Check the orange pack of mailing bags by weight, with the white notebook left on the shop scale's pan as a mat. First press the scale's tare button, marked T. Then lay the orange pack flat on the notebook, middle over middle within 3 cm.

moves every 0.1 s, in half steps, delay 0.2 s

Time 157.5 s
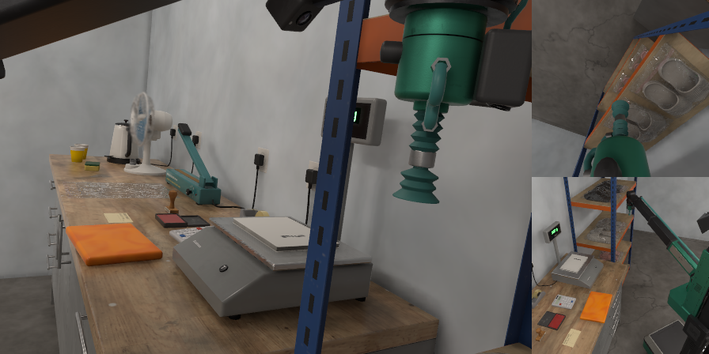C508 R523510309500600500529500596040e500470313

hold
R490504510
R477510527502500496500
R457516547504500494500
R440522564504500492500
R432526574504500492500
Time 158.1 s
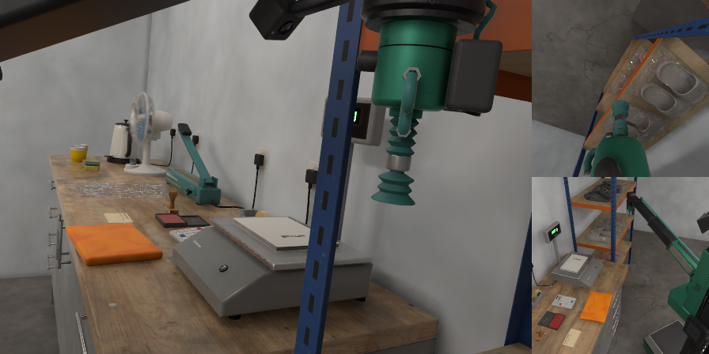C508 R519511313502600501529498596040e497471316

R432528578506500492500
R436528584506500492500
R440528584506500490500
R446528587506500490500
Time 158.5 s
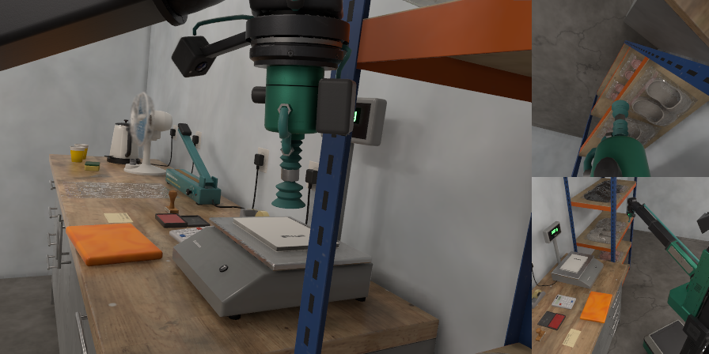C508 R505517329508600504529494595040e480477329

R448528591506500492500
R454528591504500492500
R460528593506500492500
R467528595506500492500
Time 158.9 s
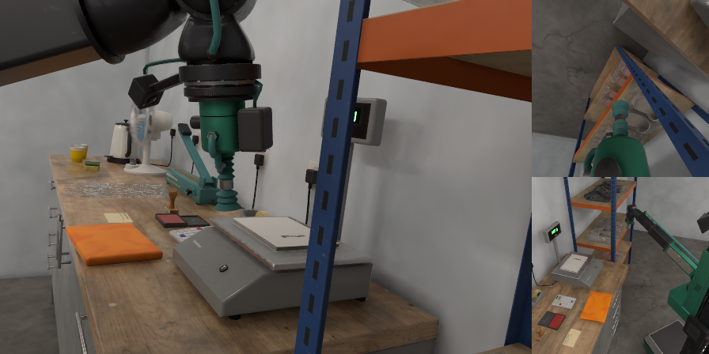C508 R494523349515599508528488595040e465484344

R471528597506500490500
R475530599506500490500
R479528601506500492500
R483528603506500492500
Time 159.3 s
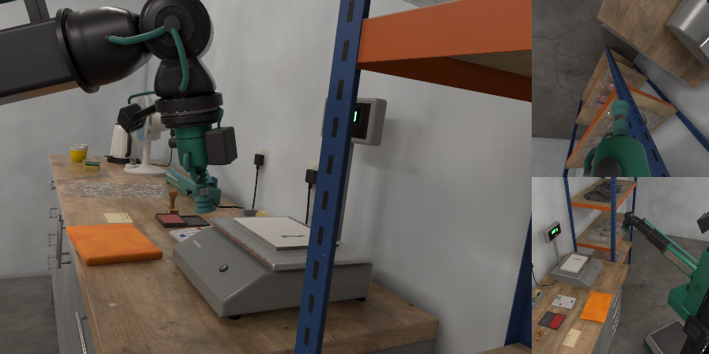C508 R487530370522597511527483595040e453490361

R487526602506500490500
R489526600506500490500
R491528604506500492500
R493530602506498492500
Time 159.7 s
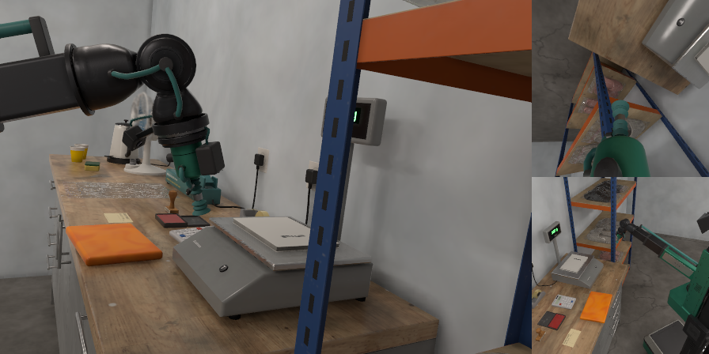C508 R483536393529595515526477594040e447497379

R493532600506498490500
R493536600506500490500
R497538598506500492500
R503544596506500492500
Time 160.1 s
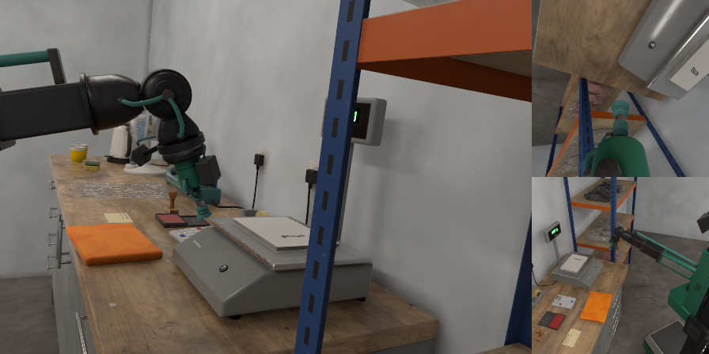C508 R482543416535592518524472593040e442504397

R508552592506500490500
R512556578504500492500
R518554560504500494500
R519548539504500494500
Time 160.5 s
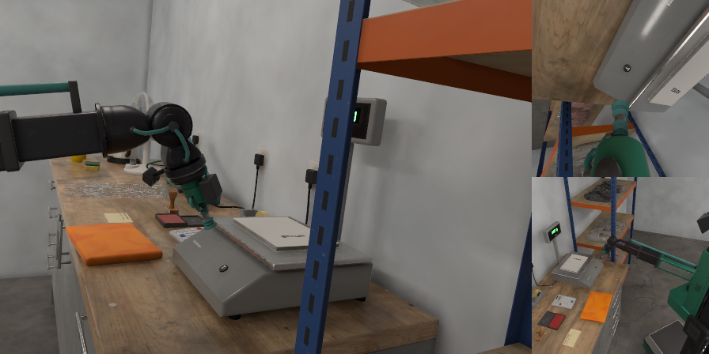C508 R483553436542588521522467592040e441514414

R517540522
R510524512502500496500
hold
R500500500
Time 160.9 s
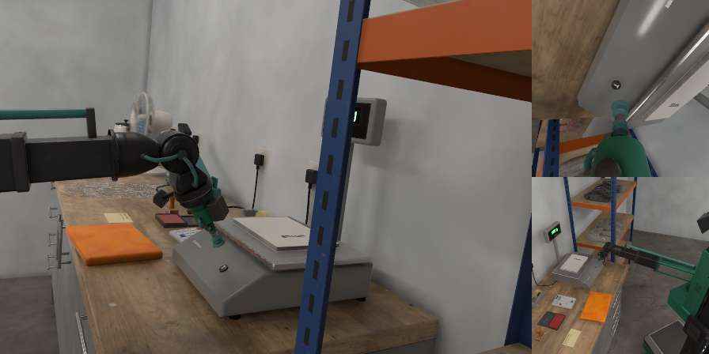C508 R487563444545587523521465591040e443524422

hold
hold
R504512500
R510530500
R516542500
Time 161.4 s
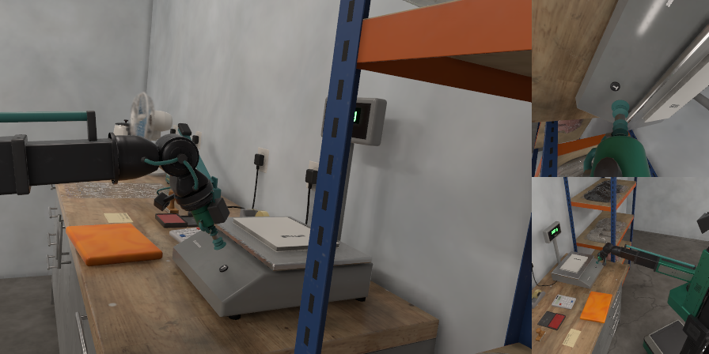C508 R487564444545586523521464591040e443525422

R518544502
R516536506
R514528506
R510520504
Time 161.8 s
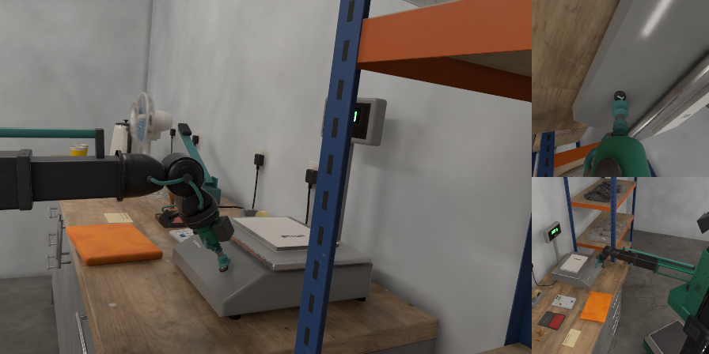C508 R490573445545586523521464591040e446532422

R506514504
R504508504
hold
R502504502
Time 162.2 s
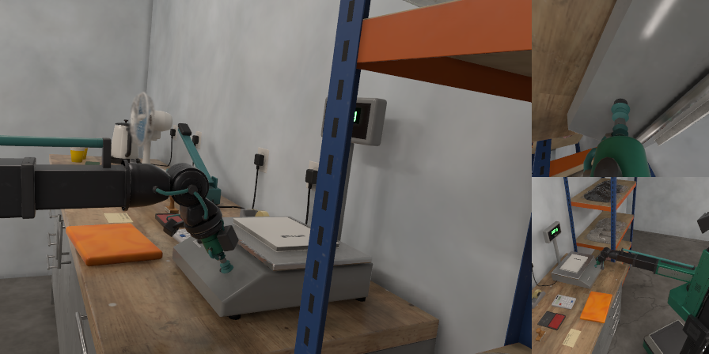C508 R492576445545586523521464591040e448536423

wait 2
R496492498
R486474492
R470454493498500502500
R454440497496500506500
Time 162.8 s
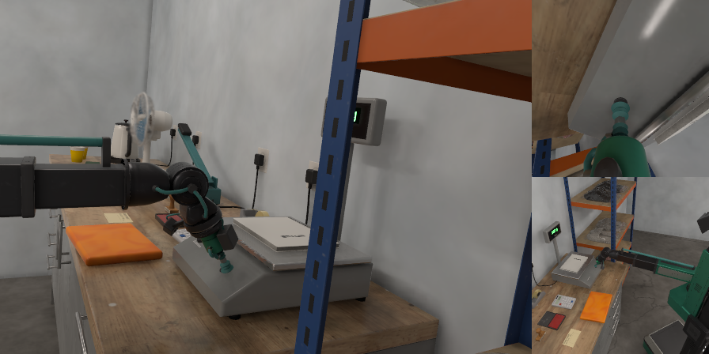C508 R492575445545586523521464591040e448535423

R438442514494500510500
R427454534494500514500
R421470552492500514500
R420484564492500516500
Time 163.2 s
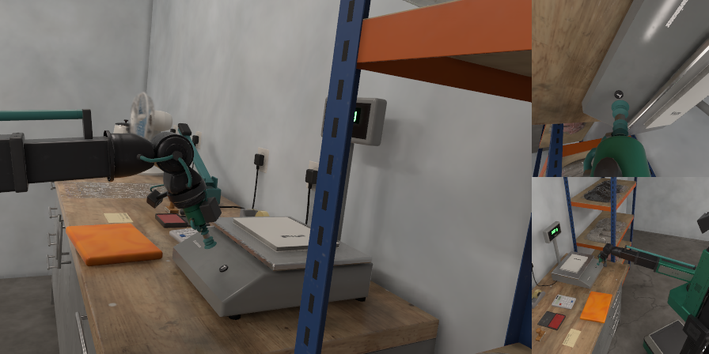C508 R481563447541589521522468592040e440525424

R424494568492500516500
R426498570492500516500
R424500572492500514500
R424500570492500514500
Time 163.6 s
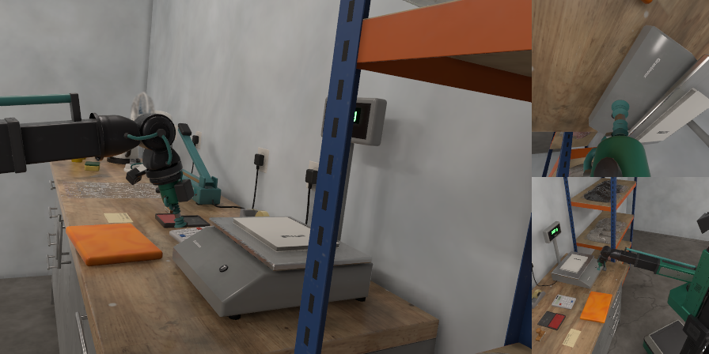C508 R463560461530594515526477594040e430519437

R424498570492498516500
R426498572492498516500
R426498572492500516500
R424500572492500516500
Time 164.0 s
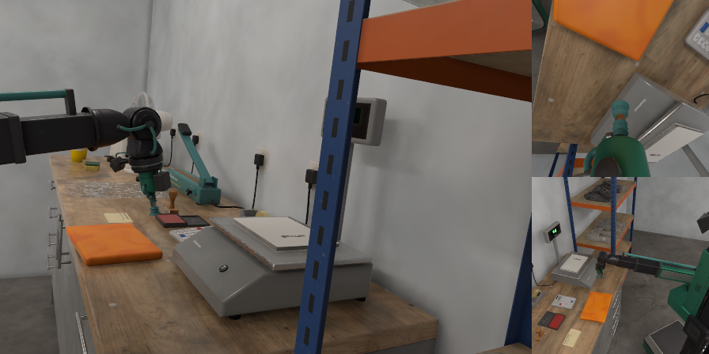C508 R447560477519598510528485595040e420517454

R426502570492500516500
R426506570492500516500
R428520568492500514500
R434542562494500510500
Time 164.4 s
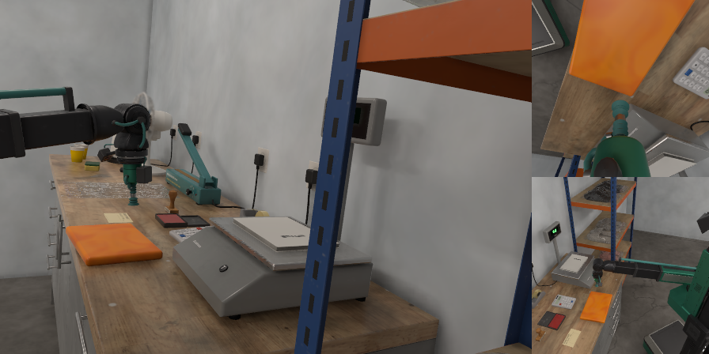C508 R431560493507600504529494596040e412516470

R449560545496500508500
R471566527
R486558512
R494544506
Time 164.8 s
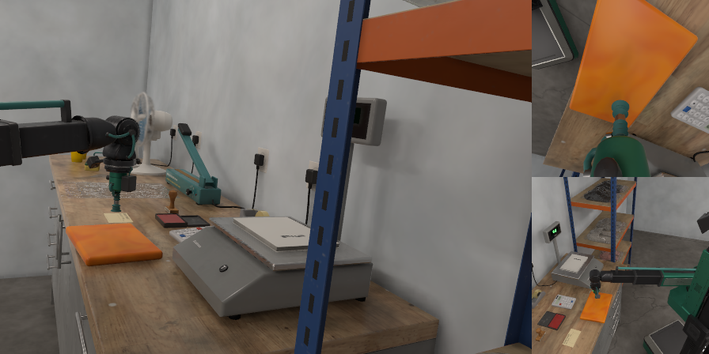C508 R418570505500600500529500596040e404523484

R498528502
R500512500
hold
hold
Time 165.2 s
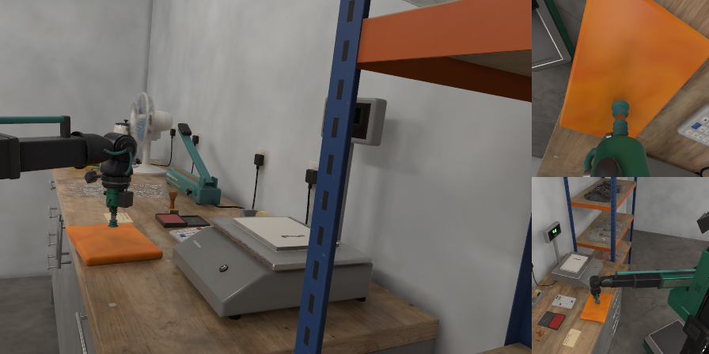C508 R417579506500600500529500596040e402532486

R502512498
R502526496500500500460
R500530498
R500524498
R500518498
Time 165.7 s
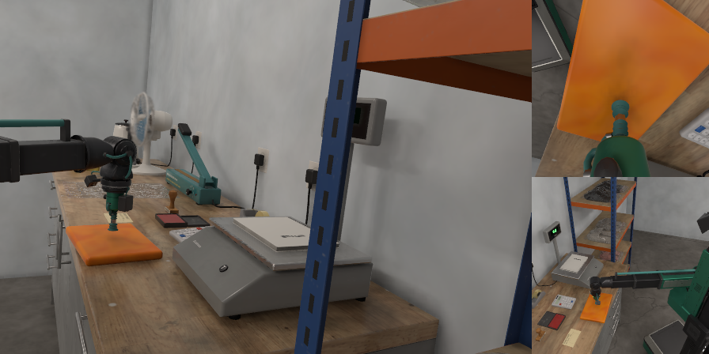C508 R417582506500600500529500596040e402535486

R500514500
hold
hold
R500492500
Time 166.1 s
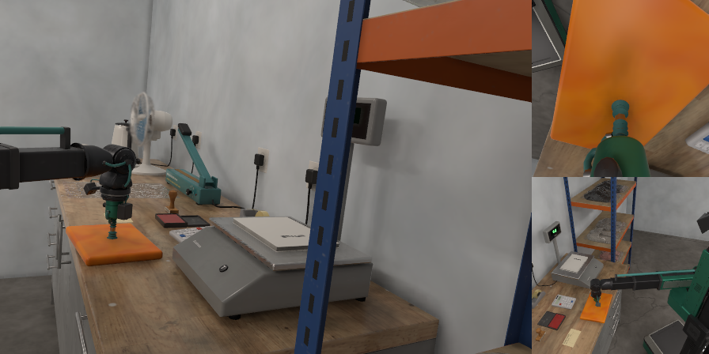C508 R417586505500600500529500596000e402538485

R500474500
R500448500
R500426500
R502408500
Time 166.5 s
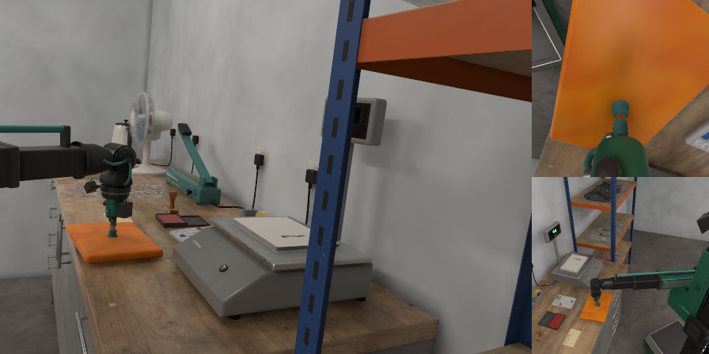C508 R417583505500600500529500596000e402536485

R508400498500502500500
R522400493
R538406489500502500500
R558418484500502500500
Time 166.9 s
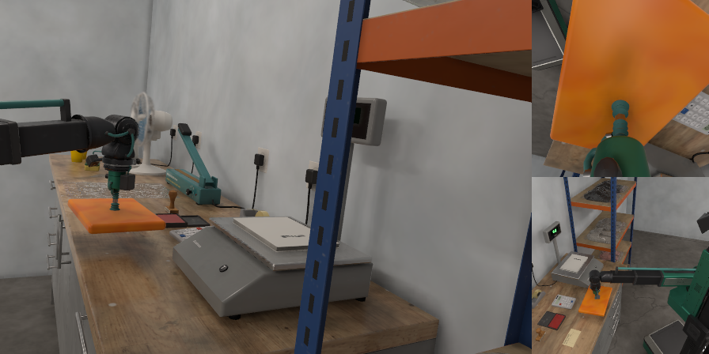C508 R418565505500600500530500595000e403520486

R575434480500504500500
R589456478
R599474475500504498500
R601488473
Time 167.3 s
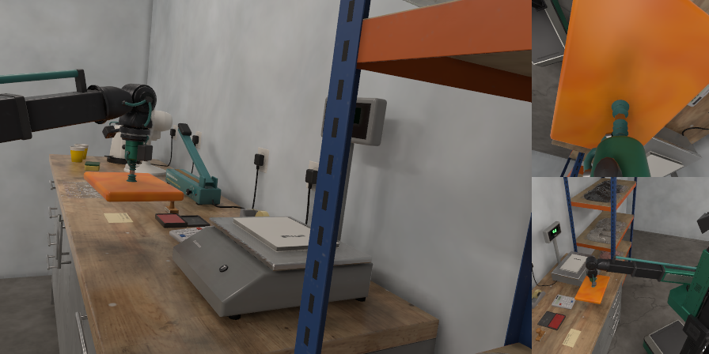C508 R429547502499600500532500595000e414505483

R599496473500502500500
R599498475500502500500
R599498475500504500500
R601498473
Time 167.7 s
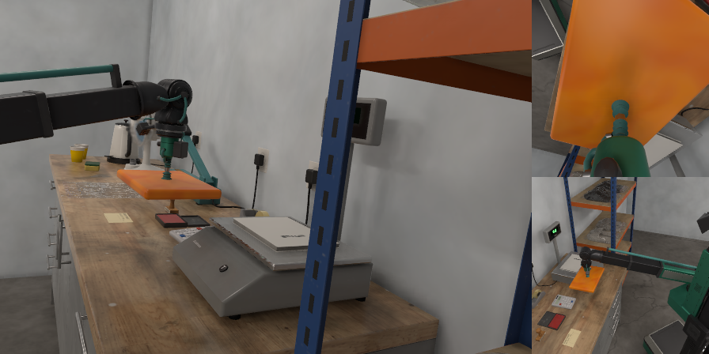C508 R451544496500600500534500594000e434501479

R601500473500502500500
R601500473500504498500
R599498473
R599496473500502500500
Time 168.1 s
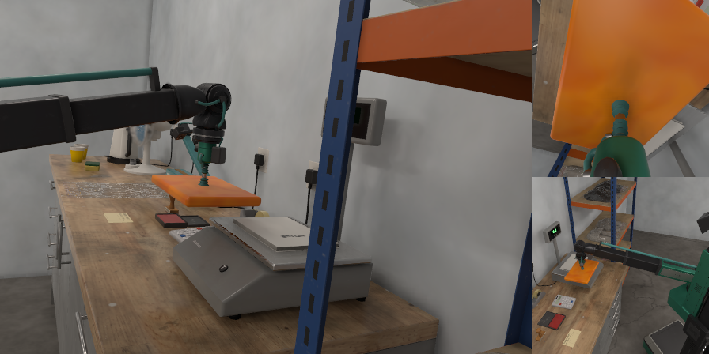C508 R474544490499600500536500593000e455501475

R601498473500502500500
R603502473500504500500
R599508473
R583516478
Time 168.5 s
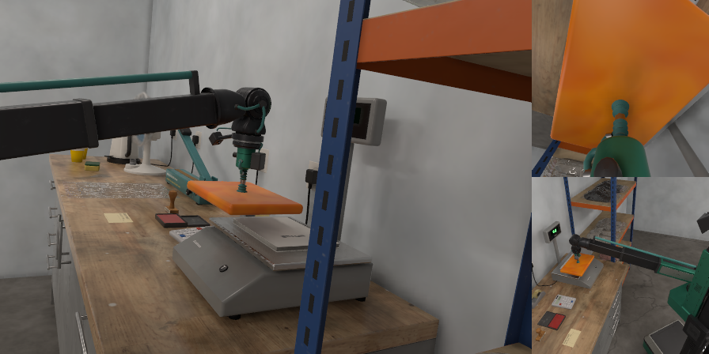C508 R496544484500600500537500593000e476501470

R570522482
R544524489
R522524493
R508514496
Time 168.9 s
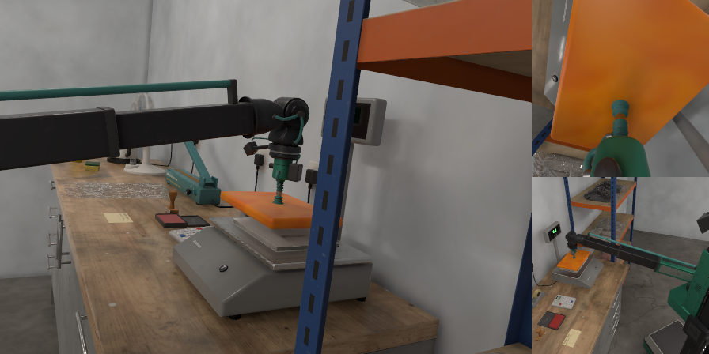C508 R515548479500600500538500592000e494504466

hold
hold
hold
R500508500
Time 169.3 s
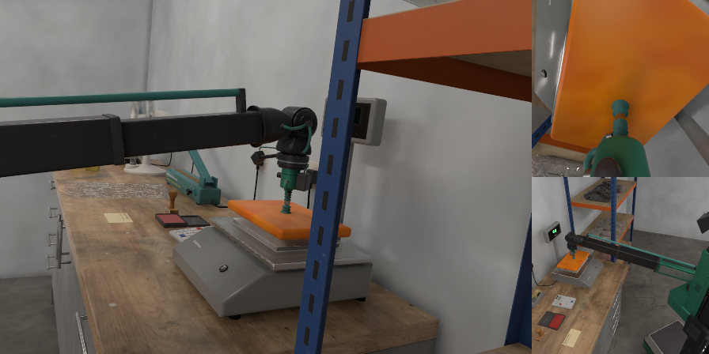C508 R518552478500600500539500592000e497507465

R500516500
R500518500
R498514500
R498508500
R500504500
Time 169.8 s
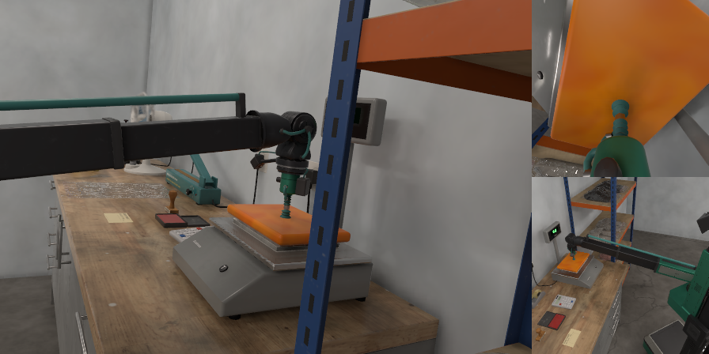C508 R518555478500600500539500592000e497510466

hold
hold
R500504500500500500530
hold
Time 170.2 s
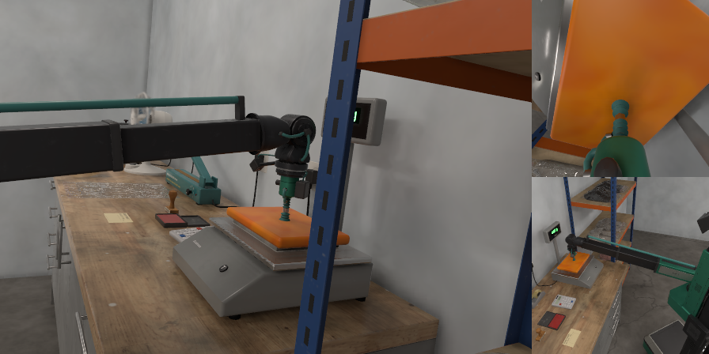C508 R518556478500600500539500592000e497511466

hold
hold
hold
hold
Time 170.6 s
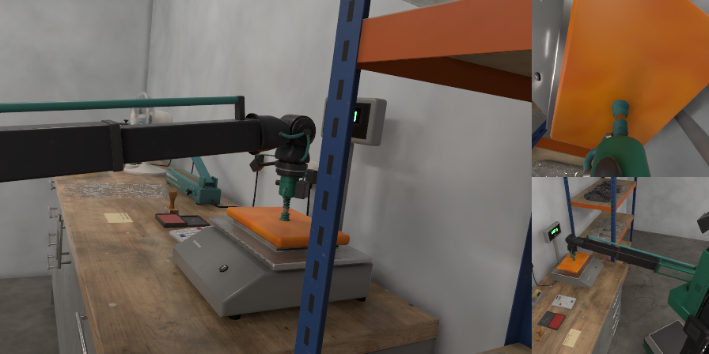C508 R518556478500600500539500592040e497512466

R500492500
R498474498
R488448492
R474420485
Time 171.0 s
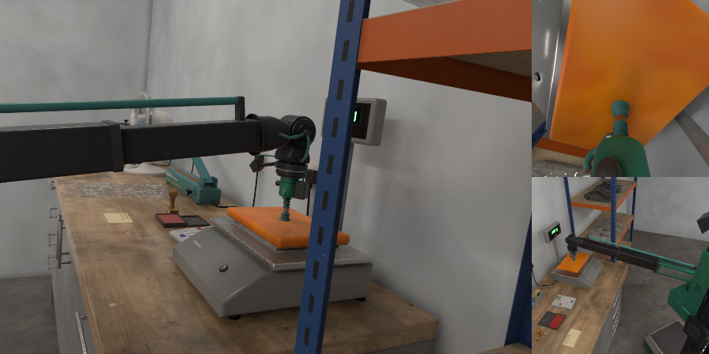C508 R518556478500600500539500592040e497511466

R459410477
R445412471
R443426472
R455450475
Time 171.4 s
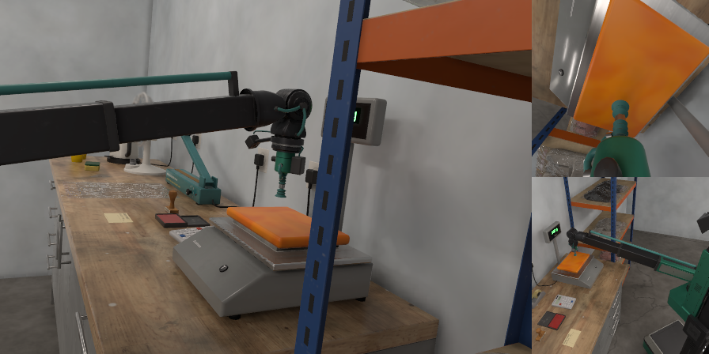C508 R513541475500600500539500592040e492498463

R472472483
R488490492
hold
hold
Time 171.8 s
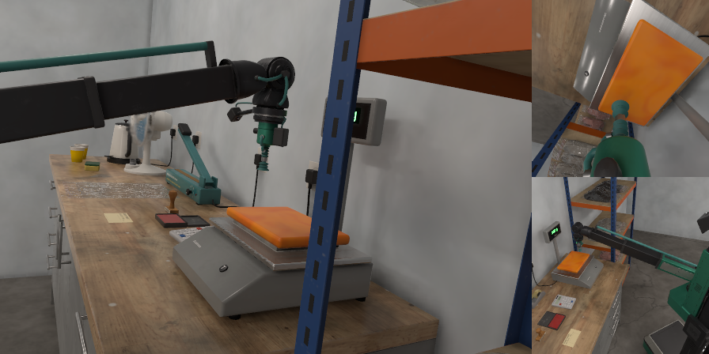C508 R503529470500600500539500592040e482487458

hold
hold
hold
hold
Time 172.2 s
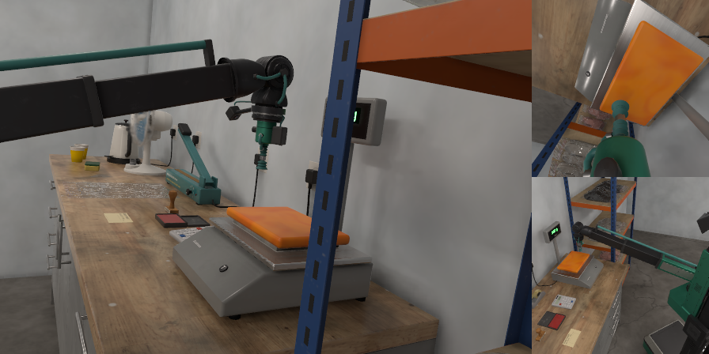C508 R502529470500600500539500592040e482487458

hold
hold
hold
hold
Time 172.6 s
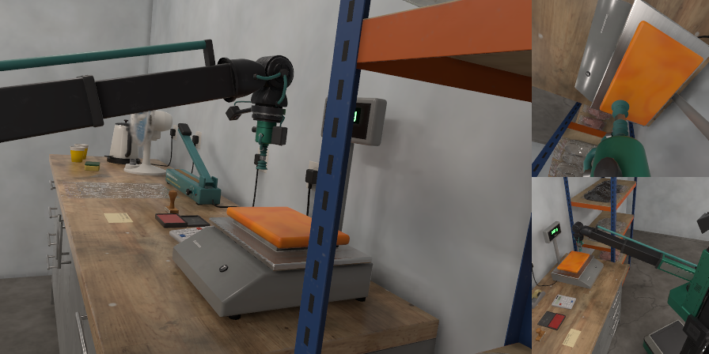C508 R502529470500600500539500592040e482487458

hold
hold
hold
hold
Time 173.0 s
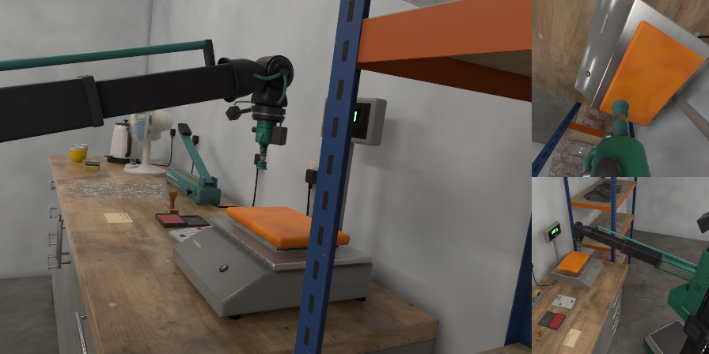C508 R502529470500600500539500592040e482487458

done
